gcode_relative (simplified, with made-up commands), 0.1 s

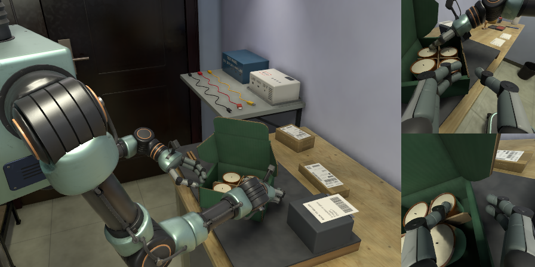R 656 -140 108, 75 41 -52, 34 -91 -23, 65, tips 0 -42 146, 12 41 146, -12 41 147. L 484 -7 147, 28 -89 -35, -96 -30 0, 24, tips 0 21 146, 12 -20 147, -12 -20 147. Base. Camera -39 -684 772, 55 69 -47, 77 -64 -3

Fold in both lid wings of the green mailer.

T1 G91 G1 X-0.7 Y-1.1 Z2.0 A0.0 B0.0 C0.0 S66.6
T2 G91 G1 X0.0 Y0.0 Z0.0 A0.0 B0.0 C0.0 S24.3
